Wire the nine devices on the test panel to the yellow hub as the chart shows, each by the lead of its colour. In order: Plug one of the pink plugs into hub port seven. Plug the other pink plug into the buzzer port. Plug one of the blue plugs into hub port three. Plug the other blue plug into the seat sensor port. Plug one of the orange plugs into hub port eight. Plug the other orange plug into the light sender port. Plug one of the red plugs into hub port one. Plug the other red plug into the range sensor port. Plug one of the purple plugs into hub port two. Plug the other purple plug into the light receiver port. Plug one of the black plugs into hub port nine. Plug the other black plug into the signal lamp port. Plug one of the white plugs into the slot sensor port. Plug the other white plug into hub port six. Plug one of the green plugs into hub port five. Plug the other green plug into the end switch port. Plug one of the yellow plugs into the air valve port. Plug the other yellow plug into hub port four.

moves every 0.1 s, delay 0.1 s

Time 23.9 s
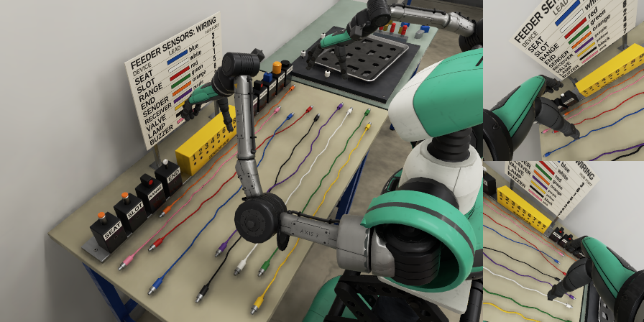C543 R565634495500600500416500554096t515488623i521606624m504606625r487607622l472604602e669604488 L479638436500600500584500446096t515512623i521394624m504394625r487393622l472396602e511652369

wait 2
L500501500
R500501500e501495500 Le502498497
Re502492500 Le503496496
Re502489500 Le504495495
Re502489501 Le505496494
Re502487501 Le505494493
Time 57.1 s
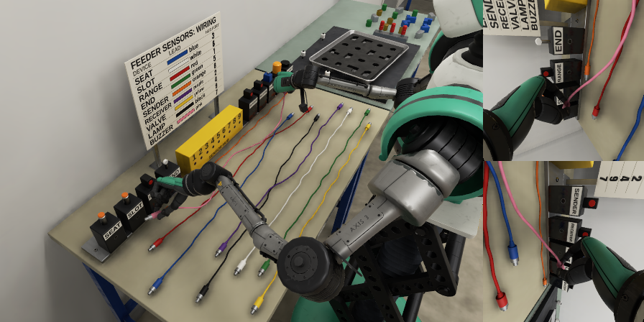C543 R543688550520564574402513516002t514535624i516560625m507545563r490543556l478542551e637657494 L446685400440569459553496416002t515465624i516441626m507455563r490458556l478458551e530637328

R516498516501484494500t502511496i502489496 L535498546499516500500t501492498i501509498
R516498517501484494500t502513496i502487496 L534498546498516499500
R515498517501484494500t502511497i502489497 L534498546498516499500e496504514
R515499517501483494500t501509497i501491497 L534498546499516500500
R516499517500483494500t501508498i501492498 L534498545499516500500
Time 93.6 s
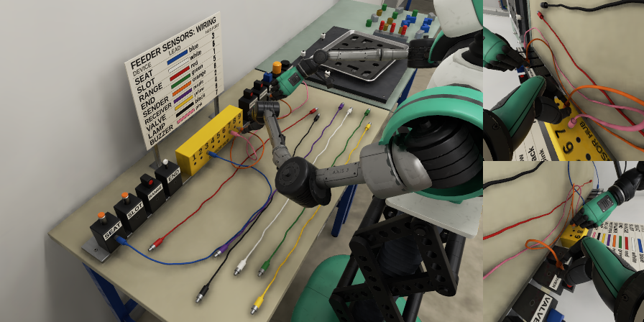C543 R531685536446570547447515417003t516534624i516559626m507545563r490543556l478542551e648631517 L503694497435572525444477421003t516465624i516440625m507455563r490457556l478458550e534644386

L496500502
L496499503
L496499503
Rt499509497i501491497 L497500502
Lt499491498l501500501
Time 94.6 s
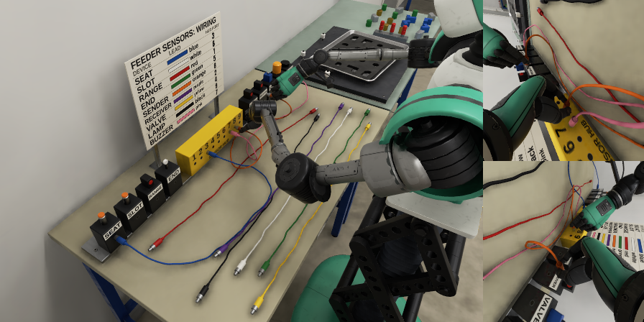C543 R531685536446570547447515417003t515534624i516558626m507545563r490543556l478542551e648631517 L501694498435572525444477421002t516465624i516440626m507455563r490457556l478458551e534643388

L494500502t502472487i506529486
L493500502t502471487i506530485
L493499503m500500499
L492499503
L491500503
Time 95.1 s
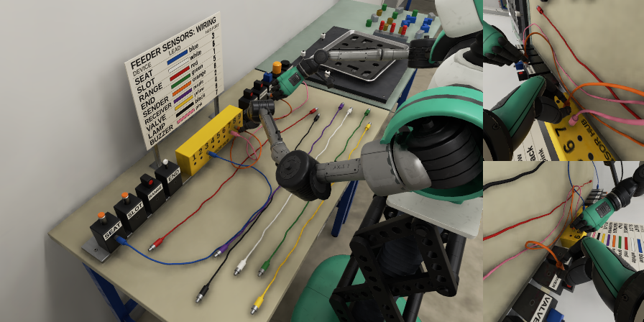C543 R531685536446570547446515417003t515534624i516558626m507545563r490543556l478542551e648631517 L500695499436572525443477421001t517464624i516441625m507455563r490457556l478458551e534642390

L491500503
R499501501 L492500504
L492500503
L492500503
hold
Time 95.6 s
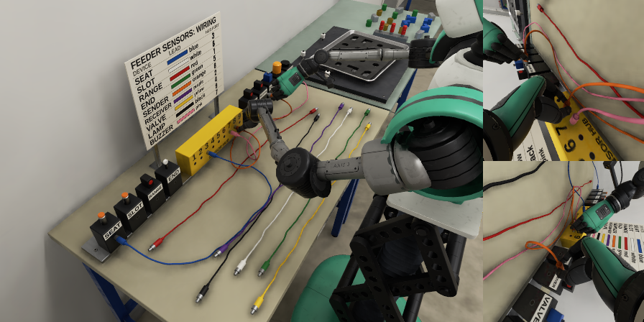C543 R531685535446570547446515417003t515534624i516558626m507545563r490543556l478542551e648631517 L498694500436573525443477421001t517464624i516441625m507455563r490457556l478458551e535641391

L494501502t500471486
L498501499
L500500498
hold
hold
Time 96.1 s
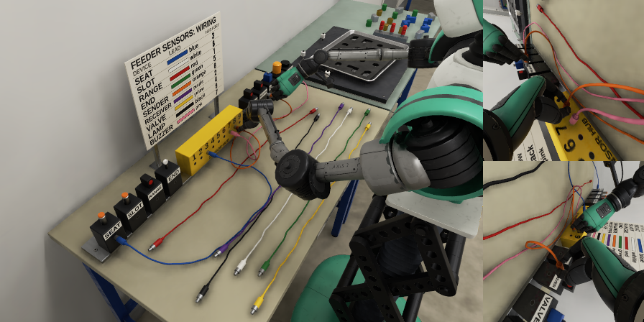C543 R531685536446570547447515417003t515534624i516558626m507545563r490543556l478542551e648631517 L499694499436572525443477421001t515464624i516441625m507455563r490457556l478458551e534642390

hold
Lt501478491i504523490
L499500500t500492498i501508498
Lt500501500i499500500
Lt500501500i499499500
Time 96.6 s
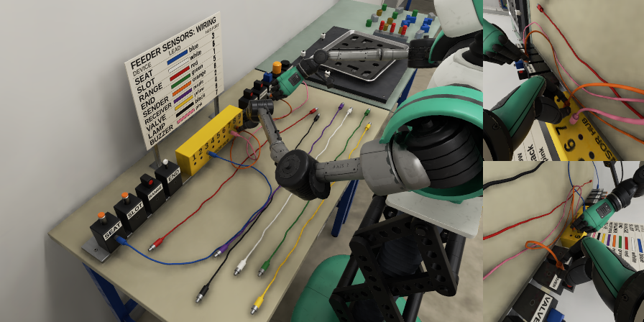C543 R531685536446570547447515417003t515534624i516558626m507545563r490543556l478542551e648631517 L499694499435572525444477421002t515465624i516440626m507455563r490457556l478458551e534642390

Lt500502500i500499500
Li500499499
Lt500504500i500497499
hold
Lt500502500
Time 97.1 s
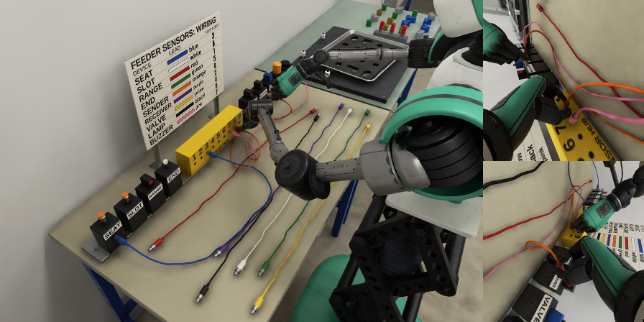C543 R531685536446570547447515417003t515534624i516558626m507545563r490543556l478542551e648631517 L498695499435572525444477421008t515468624i516436625m507455563r490457556l478458551e534642390

Lt500501500i499500500m500501505r500502503l501502502
L501499499i500501500l501502503
R498499497 L505494498m500502504r500503504l501502503
R495499492 L509488495501500499500t500501500i500501500m499500505r500501506l500501505
R490500485 L511481486503499498500m499500505
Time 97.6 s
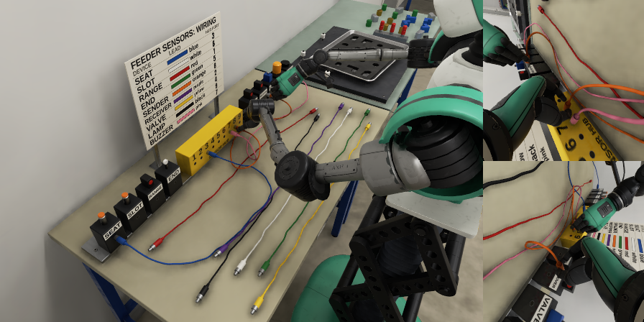C543 R530685535446570547447515417003t515534624i516558626m507545563r490543556l478542551e648631517 L500693499435572525444477421008t515470624i515436625m507457567r490460560l479461554e534642389

R487500479 L508477476506498498500t500503500i500498500r500500504
R485500475 L495483468509498497500m500500502r500500502l500500502
R486499476 L483491466511498495500m500500502r500500502
R488499482 L481498472510498496500m500500502
R493500489 L485499481507498497500
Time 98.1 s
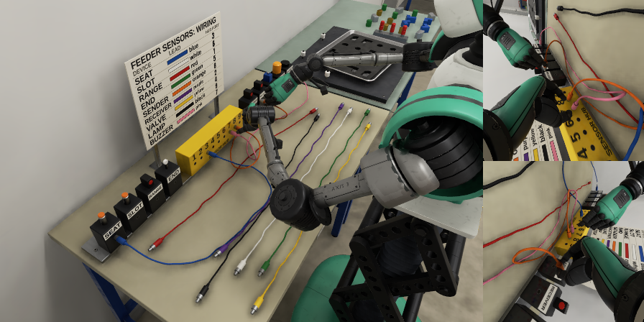C543 R523685524446570547447515417003t515534624i516558626m507545563r490543556l478542551e643634516 L499685485439571534445492417012t515473624i516434625m506457573r490460566l478461559e530646372

R497501496 L492500491
R500500499 L498500498501500500500
hold
hold
R498507501499501497500
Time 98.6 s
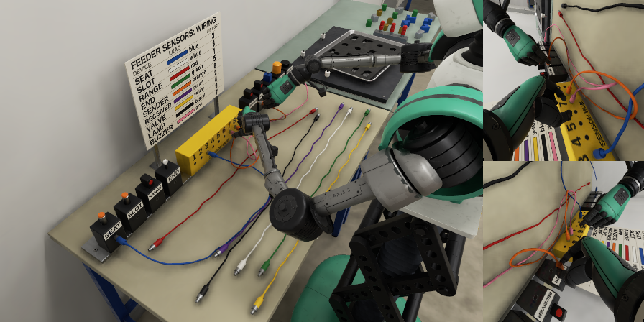C543 R522685522446570547447515417003t515534624i516558626m507545563r490543556l478542551e642634515 L496685482439571536446497416012t515473624i516434625m506457574r490460566l478461559e530647365

R497514502497502495500
R496518503
R496517504
R497515503
R497511502
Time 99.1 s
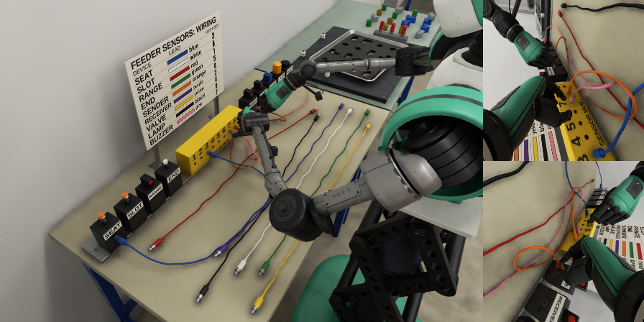C543 R520693524450573546446515417003t515534624i516558626m507545563r490543556l478542551e638636513 L496685482439571536446497416012t515473624i516434625m506457574r490460566l478461559e530647365

R497507502 L500499499
R496503502t502510497i501492498
R496500502
R496499502
R496499503
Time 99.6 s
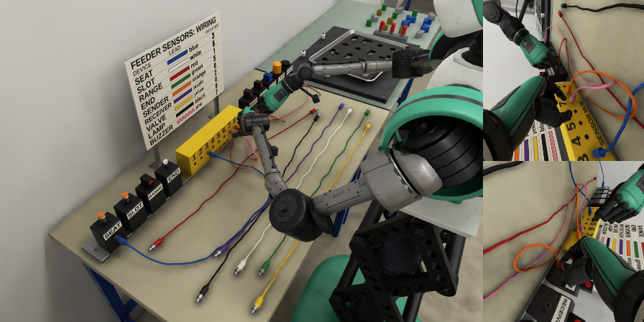C543 R519695525450573546446515417003t515534624i516559626m507545563r490543556l478542551e635638512 L496685482439571536446497416012t515473624i516434625m506457574r490460566l478461559e530647365

R496499503
R497499502
Rt500510497i502488496
Rt499512496i502486495
Rt499513496i503484495
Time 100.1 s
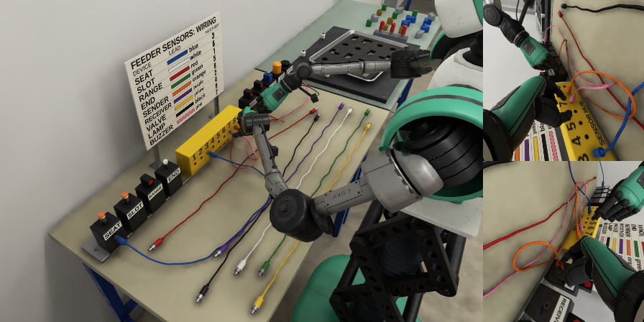C543 R518695525450573546446515417003t517535624i516559626m507545563r490543556l478542551e634638512 L496685482439571536446497416012t515473624i516434625m506457574r490460566l478461559e530647365

Rt499516494i503482493
R502500500t499518493i503481492
R504500499
R504501498t500516495i503484494
R504500498t501510497i502489497m500500499
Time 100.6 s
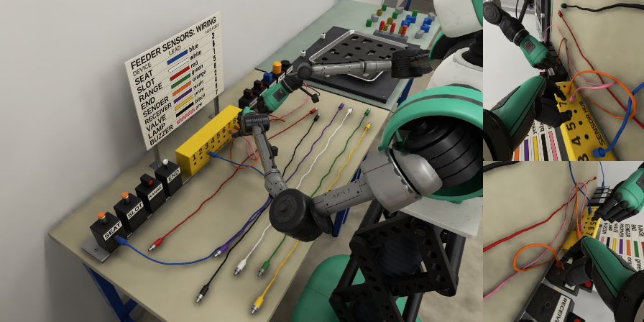C543 R519695525450573546446515417002t515535624i516558626m507545563r490543556l478542551e635638512 L496685482439571536446497416012t515473624i516434625m506457574r490460566l478461559e530647365

Rt501508498i502491498
R501499499i501491497
hold
Rm500500501
hold
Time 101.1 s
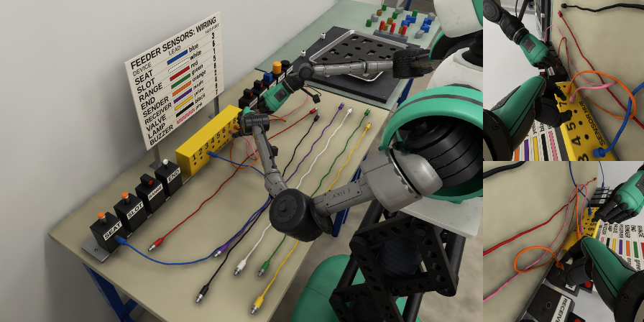C543 R519695524450573546446515417003t514534624i516558626m507545562r490543556l478542551e636638512 L496685482439571536446497416012t515473624i516434625m506457574r490460566l478461559e530647365

R500500499502500503500
R500501499503501505500
R499501500
R497499502501500502500
R496499502
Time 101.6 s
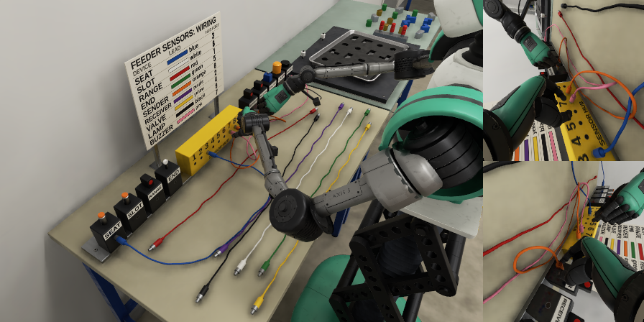C543 R519695524447570548444515418003t514534624i516558626m507545563r490543556l478542551e637639512 L496685482439571536446497416012t515473624i516434625m506457574r490460566l478461559e530647365

R496500503
hold
hold
Rt501512497i502490497
Rt501510497i501492497
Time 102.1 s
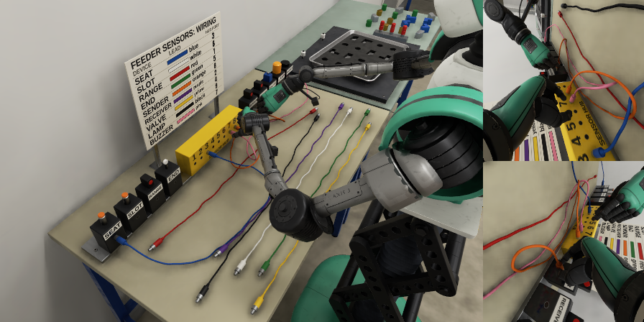C543 R518695525446569548445515418003t515534624i516558626m507545563r490543556l478542551e636639512 L496685482439571536446497416012t515473624i516434625m506457574r490460566l478461559e530647365

R499500501t501511497i501490497
R497500502t501514495i502486495
R495499503t502516494i503484494
R494499503t502519493i504481493
R494500504t502521492i504478491
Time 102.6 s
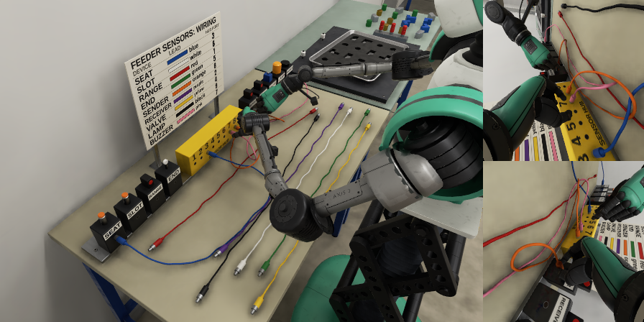C543 R517695526446569548445515418002t516535624i516559626m507546563r490543556l478542551e635639511 L496685482439571536446497416012t515473624i516434625m506457574r490460566l478461559e530647365

R495500505t501524490i503475489
R494500505t501527488i503472487
R493500506t501529487i504470485
R493500506i505470485
R492499507
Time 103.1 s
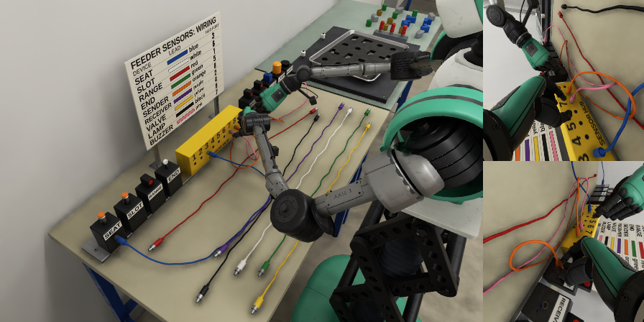C543 R516695526447570548445515418001t517536624i517558626m507546563r490543556l478542551e633639511 L497684482439571536446497416012t515473624i516434625m506457574r490460566l478461559e530647365

R491499507
R491500507t501528487i505469484
hold
R498501503
R502500500
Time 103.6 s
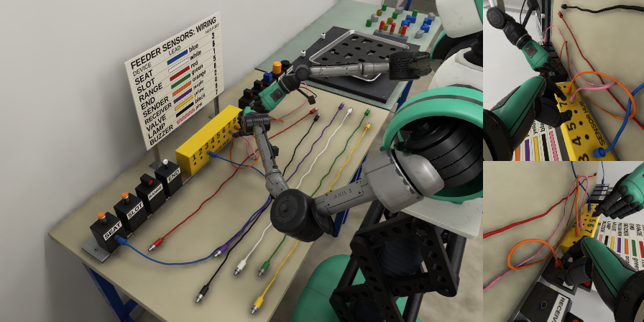C543 R515695526447570548445515418001t518535624i517558626m507546563r490543556l478542551e632639511 L496684482439571536446497416012t515473624i516434625m506457574r490460566l478461559e530647365

R502501500
hold
Rt502526489i505472487m500500499
R500500500t502529487i505469484
Rt502520493i504478491
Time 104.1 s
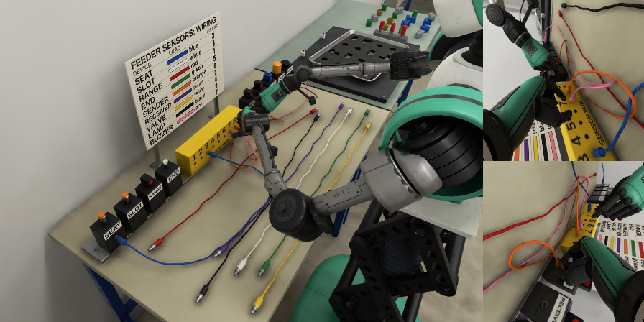C543 R515695526446569548445515418001t517535624i516558626m507546563r490543556l478542551e633639511 L496685482439571536446497416012t515473624i516434625m506457574r490460566l478461559e530647365

Rt501507498i502492498m500500501
Rt500499500i501500500
Ri501501500
Rt500499499i500502499
Rt500498499i500502499
Rt500495500i499506500m500499501r500499501l500499501
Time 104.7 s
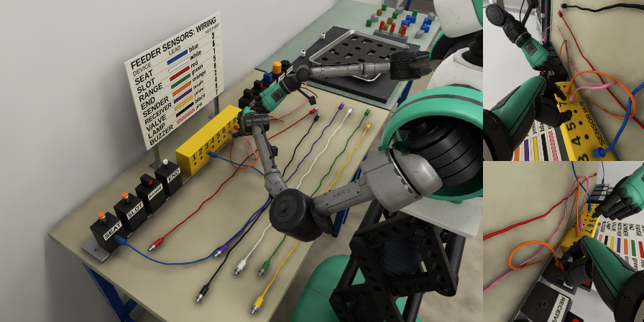C543 R515695526446569549445515418005t517533624i516561626m507546563r490543556l478542551e633639511 L496685482439571536446497416012t515473624i516434625m506457574r490460566l478461559e530647365

Rt499494501i499507500m500501503r500497503
Ri499504500m500500505r500498506l501498505
Rm500497506l501499504
R501499499m500497505r500500503e501496503 L500500499
R505493495500500499500t499500500m500499504r500500502l500500502 L497500495500497499500
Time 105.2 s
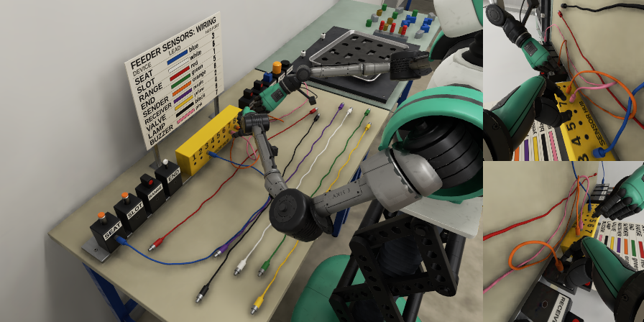C543 R515695526446569548445515418013t516527624i515567625m507543569r490540561l479540555e633639511 L496685482439571536446497416012t515473624i516434625m506457574r490460566l478461559e530647365

R512487492500501499500m499501503r500500502 L493500489500495499500
R521484490499507499500m500500502r500500502l500500502 L487500479500491499500
R527484491498513499500m500500502r500500502l500500502 L483499470499487498500
R526489496498517499500r500500502 L480500465499485497500
R523497503497519499500r500500502l500500502 L478500464499484497500
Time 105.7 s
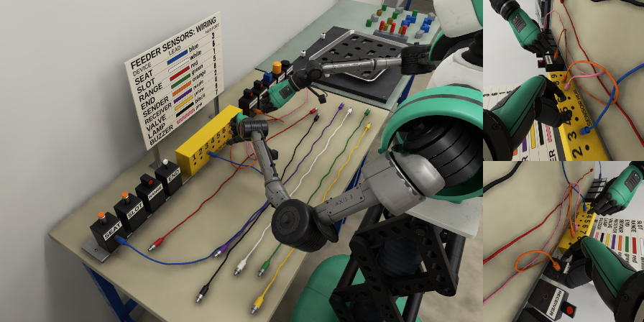C543 R525688523454571553435514425013t515527624i515567625m507543573r490540564l478540558e642635514 L490685472437573526459497409012t515473624i516434625m506457574r490460566l478461559e531648359

R519502507497520500500 L477501463499483496500
R518504508497520500500 L476501464499483496500
R518504508496520500500 L477501464499484496500
R518503508496520500500 L478501464499484497500
R518503508497520500500 L477500463499484497500
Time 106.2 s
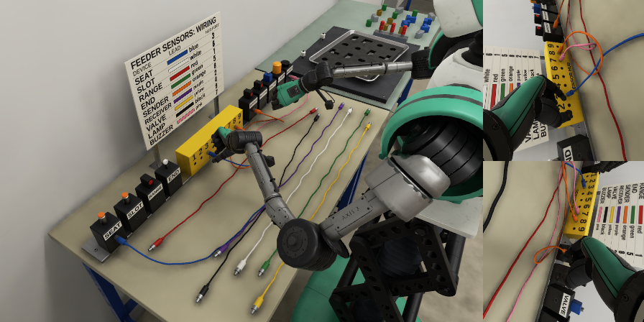C543 R536690527475575561413511452013t515527624i515567625m507543574r490540566l478540560e651638512 L478685452437577507487498401012t515473624i516434625m506457574r490460566l478461559e533649348

R519504508498520500500e508513489 L477500462500483497500
R519504508498520501500 L477501462500483498500
R519504509499520502500 L476502462500483499500
R519504509500520502500 L477501463500484500500
R519504509501520501500 L477501462500484501500
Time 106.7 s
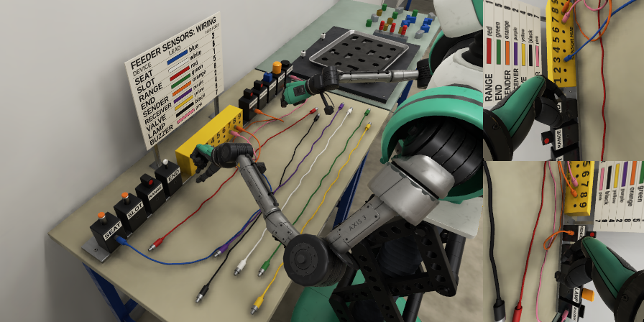C543 R547692532496577563401507486013t515527624i515567625m507543574r490540566l478540560e656644507 L466686431441580489517499402012t515473624i516434625m506457574r490460566l478461559e535649340

R519504509502520501500 L477501463499483502500
R519504508502520502500 L477501463499483503500
R519505509503520501500 L477501463498484503500
R518505509504520501500 L477501463498484503500
R519504509504520500500 L478502463498483504500
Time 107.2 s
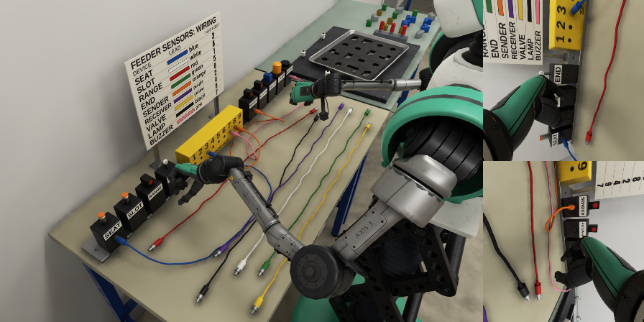C543 R558694537518575563403504522013t515527624i515567625m507543574r490540566l478540560e658649502 L454686411444577471545499411012t515473624i516434625m506457574r490460566l478461559e538648334

R519504509504520500500 L478502464498484504500
R519505509504520500500 L478504465497484504500
R518506509504519500500 L480509468497484503500
R514508508503519499500 L486519478498484503500
R508510506502519500500 L491527487498486502500
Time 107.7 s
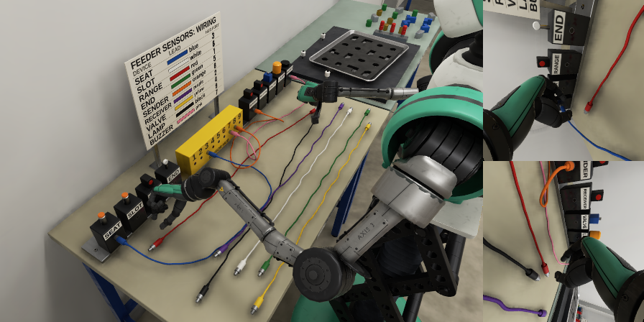C543 R569697541539572558417501555013t515527624i515567625m507543574r490540566l478540560e655654496 L443689392451573452569500428012t515473624i516434625m506457574r490460566l478461559e539649334

R503510504501515500500 L496527495498490501500
R501508502501510500500 L499519500498494501500
R500504501501505500500 L501510502499497501500
hold
hold
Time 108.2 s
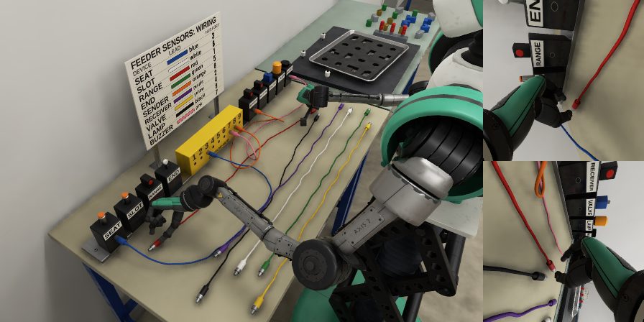C543 R570701543550571550429500571013t515527624i515567625m507543574r490540566l478540560e648658492 L442699390457571444579499438012t515473624i516434625m506457574r490460566l478461559e540653341

L500499500
R500501500t500503500i500497500
R500504501500499499500t500505499i500496499
R501509501t500502500i500498500
R501511501t500504499i500496499
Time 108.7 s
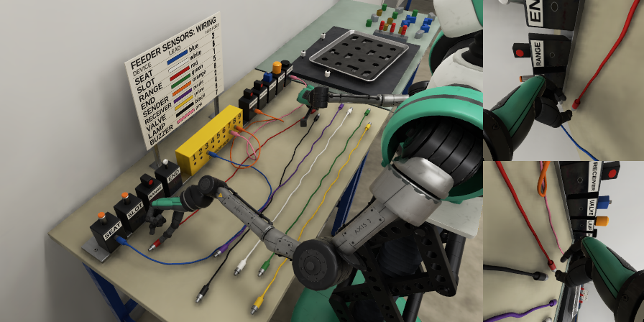C543 R571702543550570551429500570009t515530624i515564625m507543574r490540566l478540560e648658492 L442699390457571444579499438012t515473624i516434625m506457574r490460566l478461559e540653341

R500512501500499500500t501508498i501492498m500500498r500500497l501500498
R497508503t500501500i500499500m500501500r499500500l501499500
R495503505t499496501i499503501r500500501 L500501500t500499500i500501500
R494500506 L500504499500502500500t500497499i500503499
R494500506t500496501 L500508499t500499500i500501500e499498495
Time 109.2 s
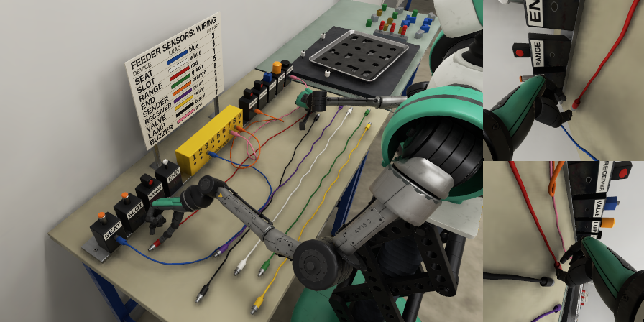C543 R569706544550570551428500569007t515531624i515563625m507544574r490540566l479539559e647659492 L442699390456571444578500438012t515472624i516434625m506457574r490460566l478461559e540653341

R496500504t501499500i500501500 L500511499500502501500t500497500i500502500e500499498
L499511500t500493499i500507499m500499498r500500498l500500498
R501502499t500501500 L500510499t501487497i501512497m500500497r500500497l501500497
R503505498 L500508500t500503501i500498501m500500501r500500501l500500501
R502505498 L501507500i499493502m500500502r500500502
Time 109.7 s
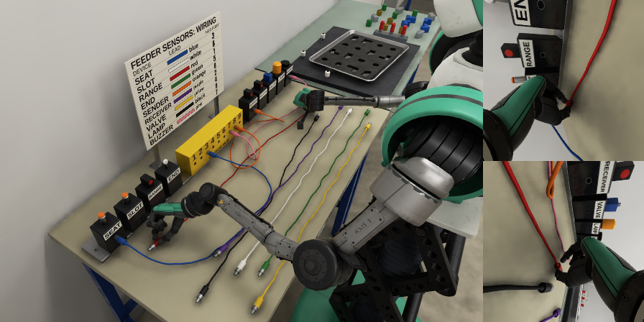C543 R568707545550570551428500569010t515529624i515564625m507544574r490540566l479539560e645658492 L441704389454570445577500436000t515464623i516442624m506457572r490460564l479461557e540653341

R501504500 L501507500t500509502i499492502l500500502
R500503500 Lt500504500i499497500m500500501
Rt501500500
Rt502500500 L500502500500500499500t501501500
Rt501503500i500498500 Lt501497500i500501500
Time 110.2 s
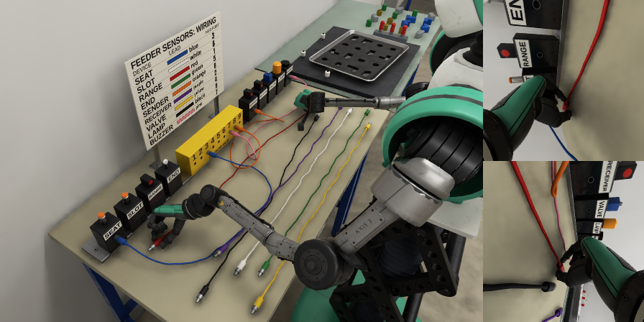C543 R569708545549570551428500569009t514530624i515564625m507544574r490540566l479539560e645659491 L442706389454570446577501436011t514472624i515436625m506457574r490460566l479461559e541654342

Rt501505500i500496500 Lt501495500i501504500
hold
R500501500t501505500i500495500 L500500500t501496500i501505500
R501498500t501505500i501494500 L500498500t500496500i500505500
R501494499t501500500i501495500 L500494499i500506500
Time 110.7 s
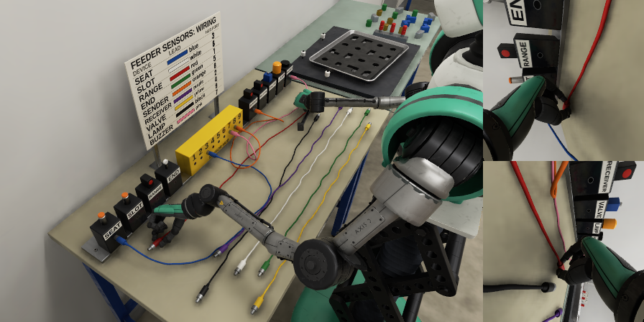C543 R568707545549570551428500569004t514534625i515562626m507544574r490540566l479539560e645659491 L442705389455571446577500436005t515467624i516438626m506457574r490460566l479461559e541654342

R501489500t501507498i501493498r500500499 L500488499t500499500i500502499
R500484500t501512496i501490496m500500497r500500497l500500497e501496506 L500483500t501493498i501508497m500500499r500500499l500500499
R500481500t501511497i501493497l501500497 L500481500t502486495i503514494m500500497r500500497l501500497
R500483500t501511497i502491497m500500497r500500497 L499483500t502481493i503517493
R500487500m500500497r500500497l501501497 L500487500m500500497r500500497l501499497
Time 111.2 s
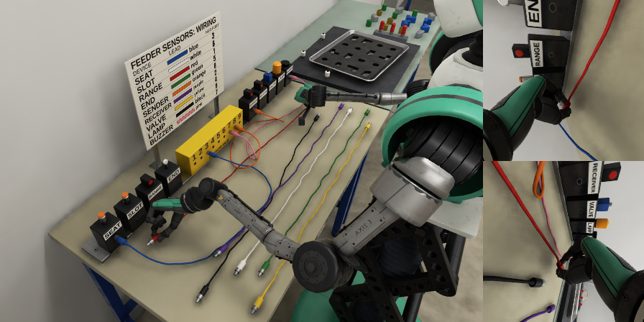C543 R568701545549570551428500569002t515535625i516560626m507544571r490540563l479539557e646657493 L442698389455571446577500436002t515466624i516441625m506457573r490460564l479461557e540653340

R500492500m500500497 L500493500i503517494m500500497r500500497l501499497
R500497500i501490497m500500497r500500497l500500498 Li503517494m500500497r500500497
Rm500500497r500500497l500500498 Lm500500497r500500497l500500498
hold
Rm500500497r499501498l500501498 L500499500m500500497r500499497l500500498
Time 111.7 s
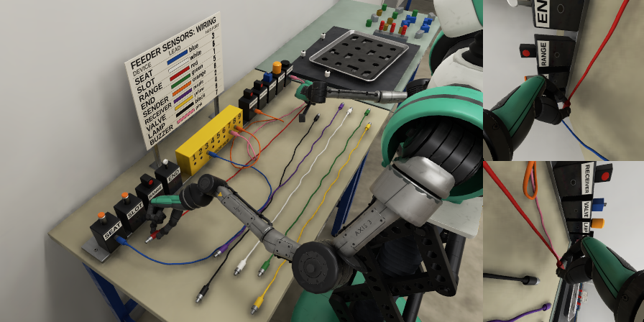C543 R568698545549570551428500569002t515535625i516560626m507544567r491540559l479539553e647657494 L442696389455571446577500436001t515465624i516441625m506456568r490460560l479460554e539652339

Lt502487496i502514495m500500497l500499498
Rm500500497r499501498l500501499 Lt501492498i501509497m500500497r500499498
Lt501493498i501508498m500500497r499499498
Lm500499498l500499499
Rr500502499l500501499 Lr499499499
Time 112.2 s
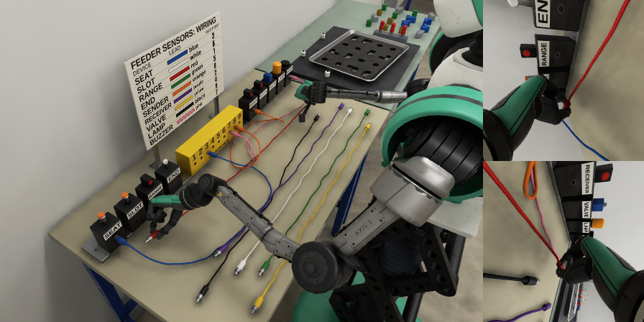C543 R568698545549570551428500569002t515535625i516560626m507545563r490541557l479541552e647657494 L442696389455571446577500436002t515466624i516441626m507456564r490458557l479459551e539652339

Lr500499499
R498498498500499500500 L500500500500501500500
R493495492500496500500 L501499501500503500500
R486490483500492500500 L502498502499506500500
R477485473500487499500 L503497504499510500500
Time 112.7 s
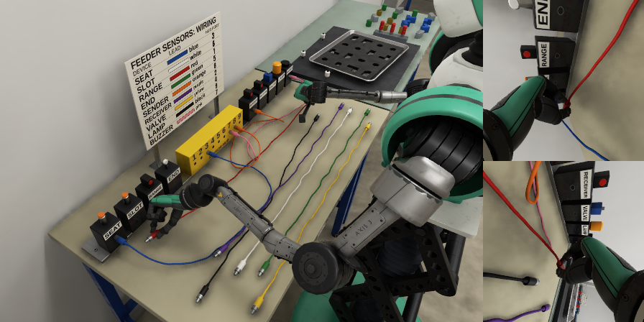C543 R566697543547570553425500566002t515535625i516560626m507544563r490543556l478542551e646657494 L442696390453571447575500434003t515466624i516441626m507455563r490457556l478458551e539652338

R470482466500483499500 L504496505499513500500
R466483461499482500500 L504496505499514500500
R465487459499481500500t501511497i502489497 L504496506498515500500
R465491459500481499500t500510497i501490497e487501498 L504495506498516500500
R466495458500481499500t500511497i501489497e486501498 L504495506499516499500
